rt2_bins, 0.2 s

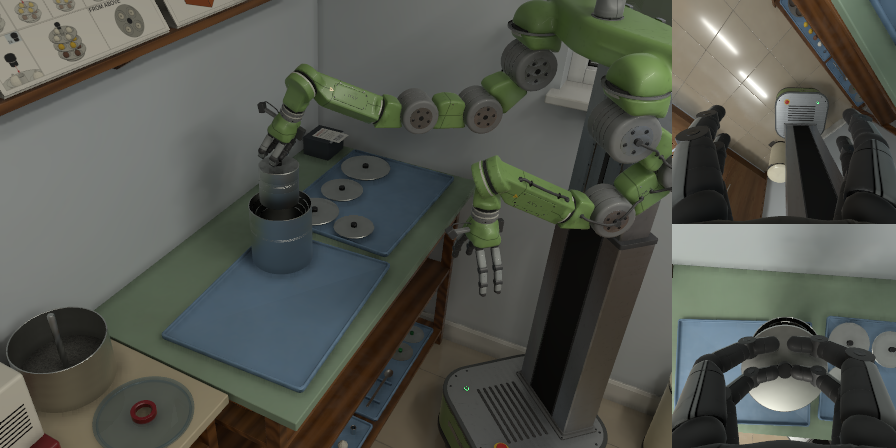R 745 -315 331, 32 -25 -91, -63 -78 0, 7, tips 19 -12 130, 18 11 130, -18 15 133, -18 -14 132. L 356 158 228, 0 0 -100, 0 -100 0, 126, tips 18 74 147, 18 -74 147, -18 -74 147, -18 74 147. Base. Camera 1007 1234 1177, -23 -80 -56, -96 27 1

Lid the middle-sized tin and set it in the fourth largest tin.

0 129 125 122 128 128 127 242 128 128 128 128 128 128 128 128 128 128 128 128 128 128 128 128 128 128 0 128 128 128 128 128 128 128 128 128 128 128 128 128 128 128
